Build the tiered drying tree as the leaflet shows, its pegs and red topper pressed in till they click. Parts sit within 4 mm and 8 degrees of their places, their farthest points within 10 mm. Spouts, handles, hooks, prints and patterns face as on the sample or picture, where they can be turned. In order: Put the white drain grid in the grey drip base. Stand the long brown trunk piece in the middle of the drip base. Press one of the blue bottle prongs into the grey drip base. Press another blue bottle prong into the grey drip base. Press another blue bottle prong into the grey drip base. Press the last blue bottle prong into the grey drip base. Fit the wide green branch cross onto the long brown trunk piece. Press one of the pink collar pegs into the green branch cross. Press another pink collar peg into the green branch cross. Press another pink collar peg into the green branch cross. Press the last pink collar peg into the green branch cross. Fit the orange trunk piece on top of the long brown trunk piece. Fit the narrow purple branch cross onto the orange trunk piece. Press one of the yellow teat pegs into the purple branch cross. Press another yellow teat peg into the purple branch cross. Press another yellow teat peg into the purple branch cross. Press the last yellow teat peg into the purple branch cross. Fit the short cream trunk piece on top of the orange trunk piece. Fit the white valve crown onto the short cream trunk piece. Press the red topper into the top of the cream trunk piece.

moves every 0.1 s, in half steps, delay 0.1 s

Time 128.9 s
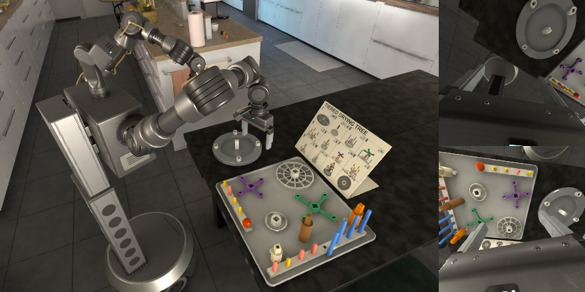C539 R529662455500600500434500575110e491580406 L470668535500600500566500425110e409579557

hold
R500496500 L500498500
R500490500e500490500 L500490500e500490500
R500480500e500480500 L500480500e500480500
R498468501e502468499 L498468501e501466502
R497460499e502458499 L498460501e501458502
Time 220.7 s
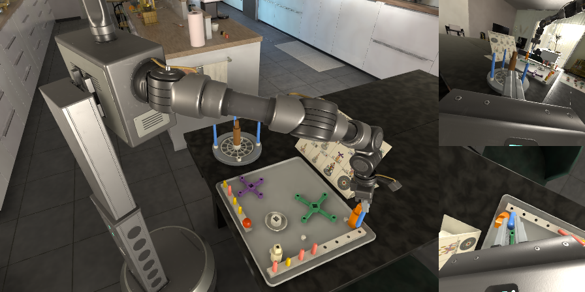C539 R615694399523596487449500414012e553592386 L458689567588499453453500412000e353654564

R378472534
R376484534
R374494535
R373500533
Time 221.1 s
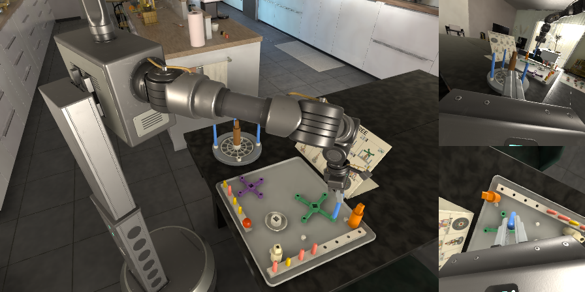C539 R595690404523596487449500414012e550587375 L458689567588499453453500412000e353653564

R372502536
R375504539e502502506
R378504546e512504528
R380504556e522506552
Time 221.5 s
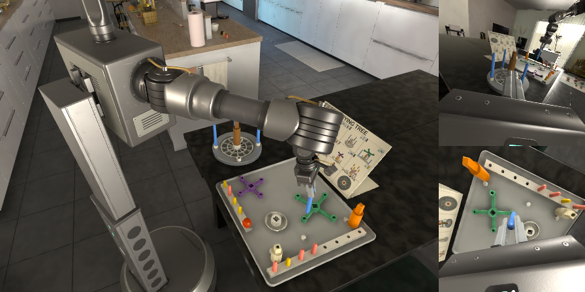C539 R569690412523596487449501414012e549587373 L458689566588500453453500412000e353654564

R386504565
R392504573
R398504582
R407502589
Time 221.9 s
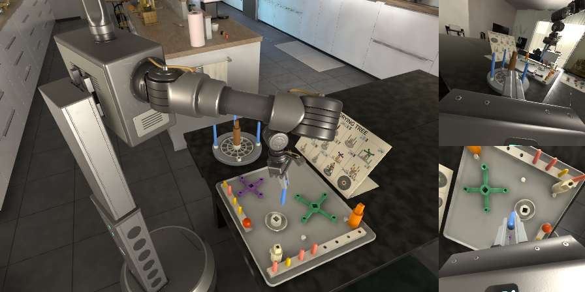C539 R548690426523597487449500414012e555590389 L458689567588500453453500412000e353653564

R415502598e521512669
R423502606e510498684
R431502611e495484691
R442502615e478484676
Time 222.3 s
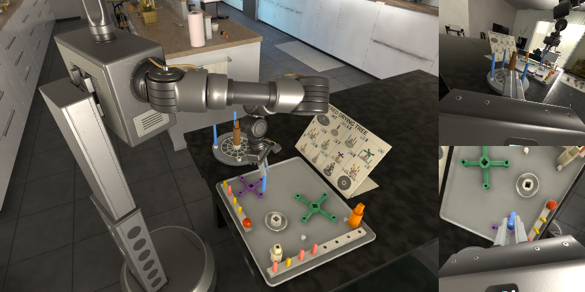C539 R535691442522597487449500414012e557591413 L458689567588500453453500412000e353653564

R450500618e468488656
R455500621e460498634
R459500621e451490627
R464502621e446480620
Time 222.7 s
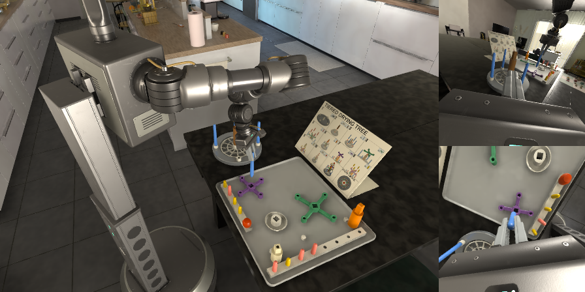C539 R526691465522597486449500414012e552589444 L458689567588500453453500412000e353654564

R464502626
R463502624
R463502619
R467506609
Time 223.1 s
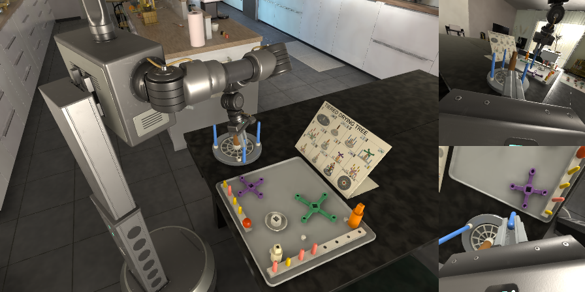C539 R519692488522597486449500414012e541587465 L458689567588499453453500412000e353653564

R476516582
R485522552
R494518522
R499510507
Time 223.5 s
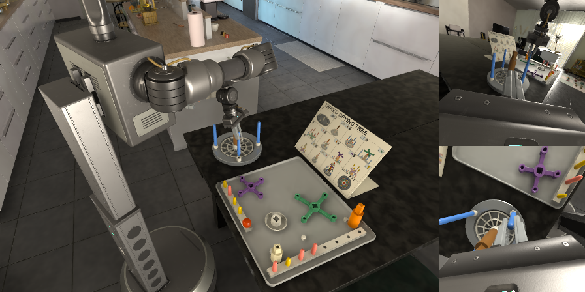C539 R515695502522597486449500414012e532591477 L458689567588499453453500412000e353653564

hold
hold
hold
R500508500
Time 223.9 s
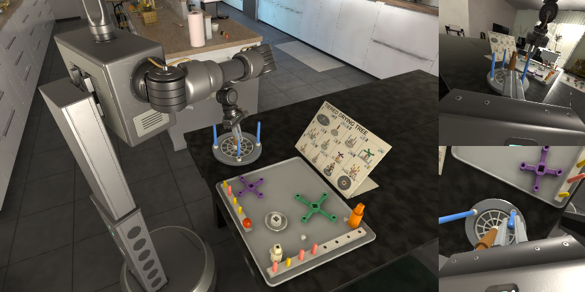C539 R515695503522597487449500414012e532592477 L458689567588500453453500412000e353653564

R502516499
R502522499
R502522499e493512505
R499522498
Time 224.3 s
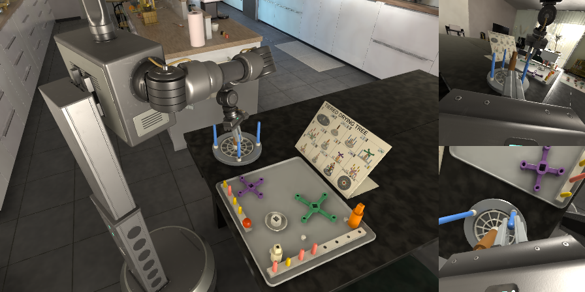C539 R515699503522597487449500414012e531594477 L458689567588500453453500412000e353653564

R500522500
R500526500
R500532500501500502500
R499534498
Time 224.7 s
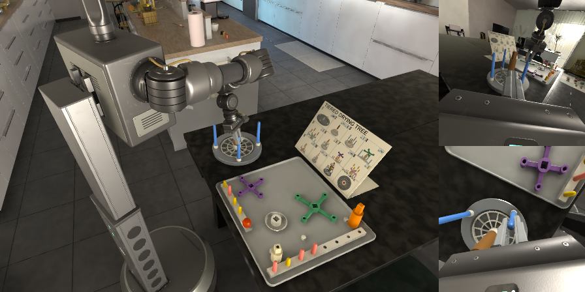C539 R515702503522597487449500414012e530596478 L458689567588499453453500412000e353653564

R499540498
R499542498
R499540498500500504500
R506504504500500500500
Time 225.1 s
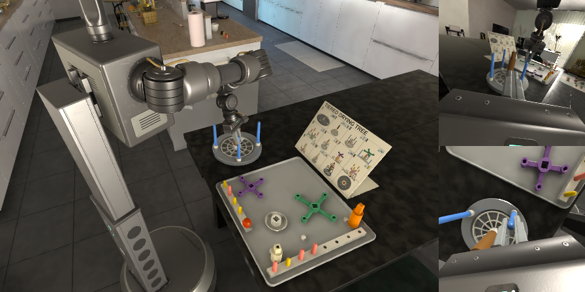C539 R515702503523596487449500414012e530597478 L457689566588499453453501412000e353653564

hold
hold
hold
L497500499
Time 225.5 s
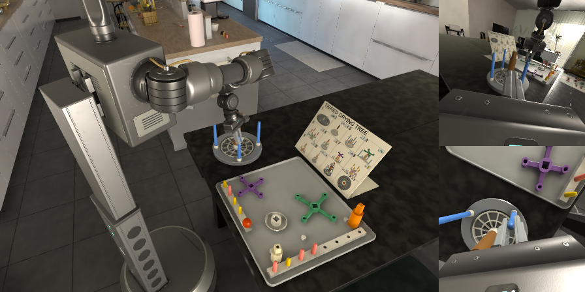C539 R515702503523597487449500414012e530596478 L458689566588499453453500412000e353654564

hold
R502504499500502500500
R499504498501502502526
hold
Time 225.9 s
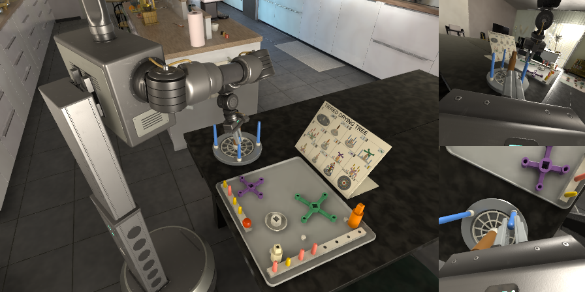C539 R515702503522597487449500414012e530596477 L458689567588500453453500412000e353653564

hold
hold
hold
L500500500
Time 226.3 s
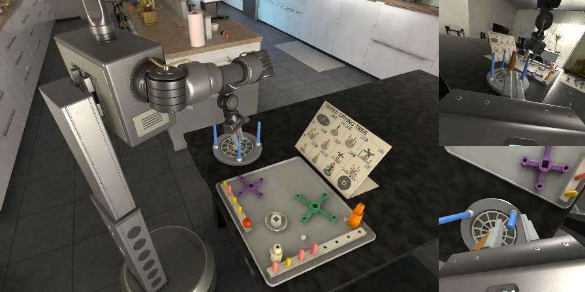C539 R515702503522597487449500414038e530597477 L458689567588500453453500412000e353653564

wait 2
R504486494
R512476486500498500500
R534478468501494502500
R556492446502488506522
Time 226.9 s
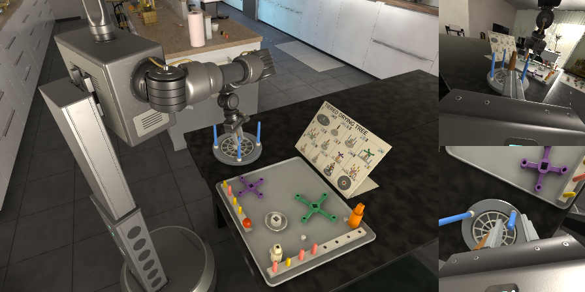C539 R516700502522597487449500414038e534594474 L458689567588499453453500412000e353653564

R576506427503486507500e571484410
R586516414504484509500e576496386
R589520411503482507500e571510373
R589522411503482507500e563514365
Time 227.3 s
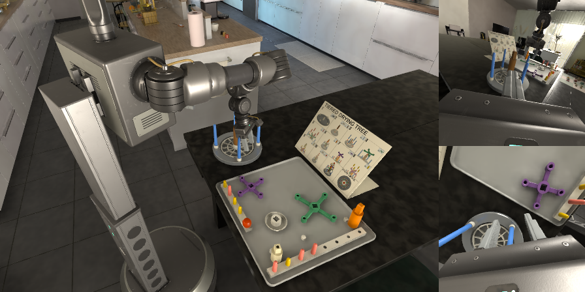C539 R528700490519598490456500410059e544592461 L458689567588500453453500412000e353653564

R588520414503482507500e552520359
R588518416504482509500
R588518414504482509500
R589520413503482507500
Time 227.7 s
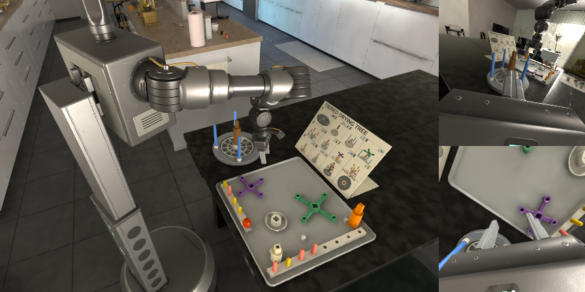C539 R545704474514599494467499406060e554596435 L458689567588500453453500412000e353653564

R589520411503482507500e511508387
R588520414503482507500
R587518412501482508500
R589518413501480508500
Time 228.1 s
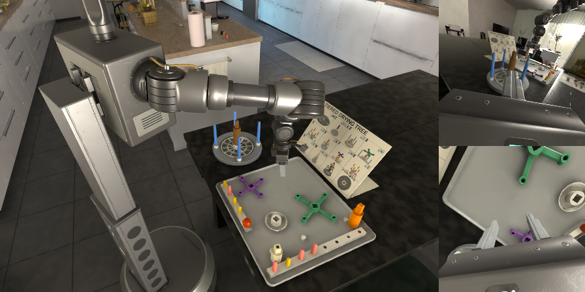C539 R562708457509600498478500402060e557596414 L458689567588500453453500412000e353653564

R588520414501480508500e494512440
R587524412501482508500
R584532415501484508500
R576540423500484506500
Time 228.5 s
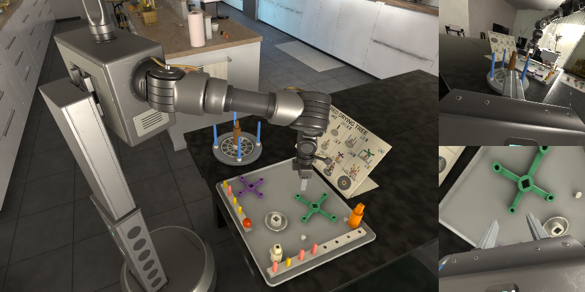C539 R578712441504600499490500400060e556598403 L458689567588500453453500412000e353653564

R555546445500488504500
R532546467501492502500
R513530490
hold
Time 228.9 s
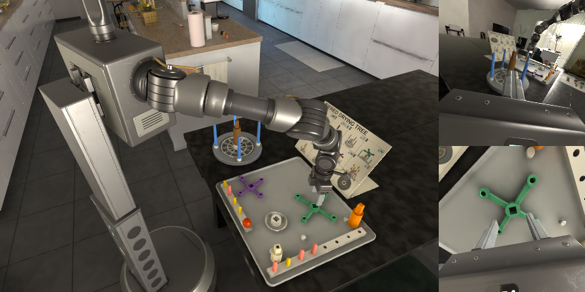C539 R589720429500600500499500400060e554605404 L458689566588500453453500412000e353653564

hold
hold
hold
R497520499
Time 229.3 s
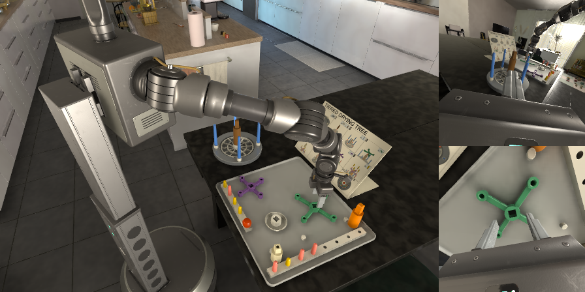C539 R590722429500600500499500400060e554606405 L458689567588500453453500412000e353653564

R497540499498500501500
R497556497
R500554500
R500546500
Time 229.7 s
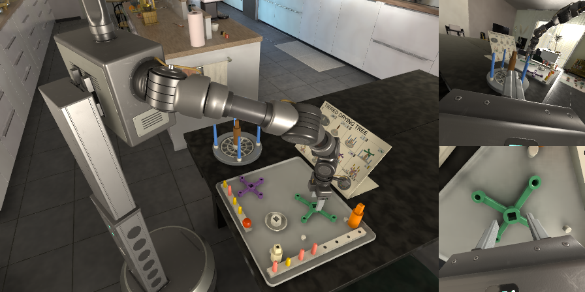C539 R590728429500600499499499400060e553611408 L458689567588500453453500412000e353653564

R498536501
hold
R497508499
hold
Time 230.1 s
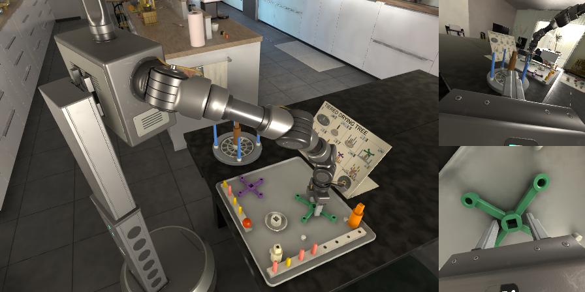C539 R589735429500600499499499400060e550618412 L458689567588500453453500412000e353653564

R500500500500500500460
R500500500500500500460
R500500500500500500460
hold
R500498500500500500460
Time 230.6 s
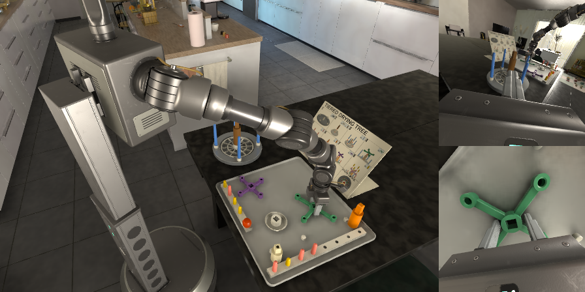C539 R589735429500600499499499400040e550618412 L458689567588500453453500412000e353653564

R500498500500500500490
R500498500500500500490
R500500500500500500490
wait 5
R500478500
R501452502
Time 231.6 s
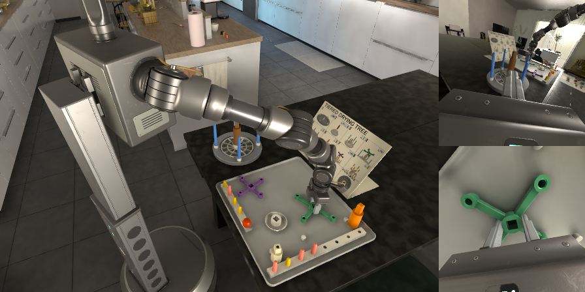C539 R589735429500600499499499400039e550618412 L458689567588500453453500412000e353653564

R498420505
R488402514
R480392526e522412460
R470396538e516418470
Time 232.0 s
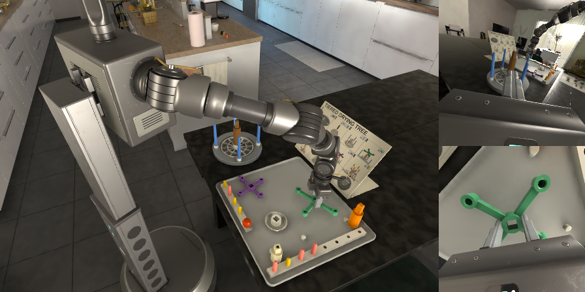C539 R589723430500600500499500400039e554607405 L458689567588500453453500412000e353653564

R461404553e511428485
R451414564500498500500
R443422576
R438434580
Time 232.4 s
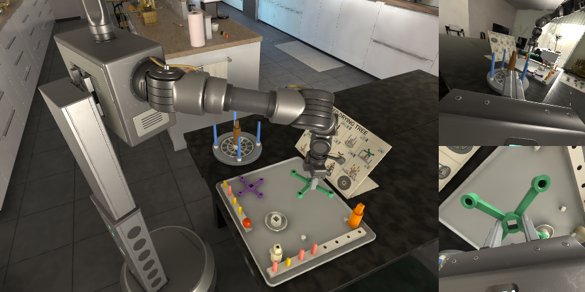C539 R582704439501600500499500400039e556593401 L458689567588499453453500412000e353653564

R435442588
R432452591499498503500
R432460596e504482568
R431466594e502484573
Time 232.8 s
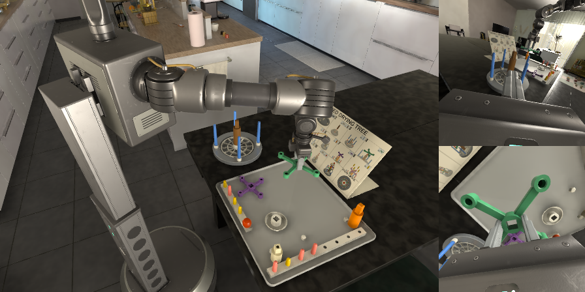C539 R569692457500600500500500400039e558587410 L458689566588500453453500412000e353653564

R429470595e499488581
R428474597e494490585
R428478597
R428484597500498500500
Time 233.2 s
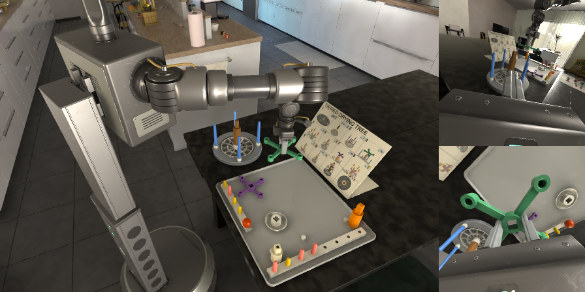C539 R557687473500600499501499400039e557585421 L458689567588500453453500412000e353653564

R426484598
R428486597
R427484595
R427484595501498502500
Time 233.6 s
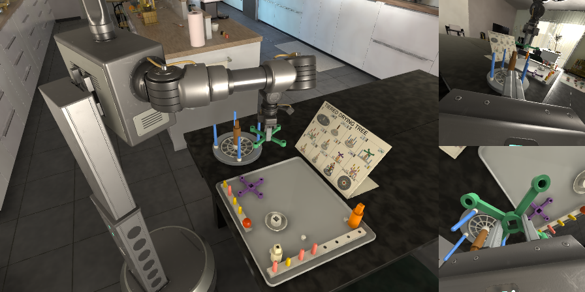C539 R544684491500600499502499400039e554585439 L458689567588500453453500412000e353653564

R427484595e458494598
R428486597
R428486597
R428488597
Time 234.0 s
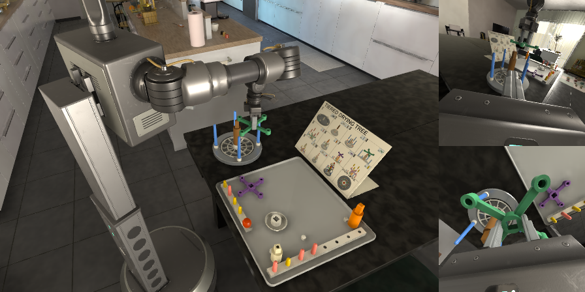C539 R530681509499600499503499400039e546585458 L458689567588500453453500412000e353653564

R430498592
R438510584500498500500
R456524560
R473532535
